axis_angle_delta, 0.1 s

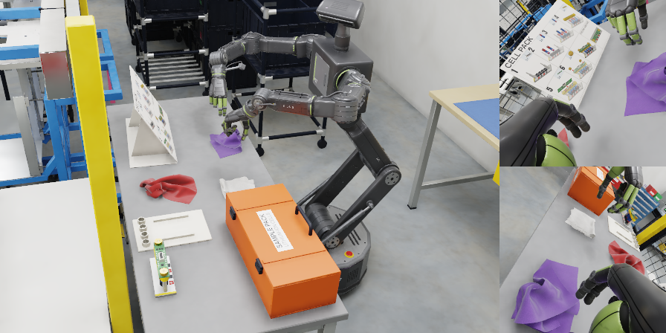R 514 -69 128, 1 3 -100, 19 98 3, 44, tips 14 17 124, 24 76 125, 7 76 125, -10 40 66, -22 39 59. L 523 232 178, 2 -3 -100, -72 70 -4, 45, tips 15 -17 125, 24 -77 126, 7 -77 126, -10 -40 66, -22 -39 59. Base. Camera 965 2027 1257, -22 -80 -55, -97 25 3

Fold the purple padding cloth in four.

right position: 1.4 -0.8 0.2; rotation: -0.36 -0.51 -0.78 0.3; gripper: 4.5; thumb: 0.0 -0.1 0.0; index: 0.0 0.0 0.0; middle: 0.0 -0.1 0.0; ring: 0.0 0.0 0.0; little: 0.0 0.0 0.0
left position: 0.0 0.0 0.0; gripper: 4.5; thumb: 0.0 0.0 0.0; index: 0.0 0.0 0.0; middle: 0.0 0.0 0.0; ring: 0.0 0.0 0.0; little: 0.0 0.0 0.0
base: 0.0 0.0 0.0
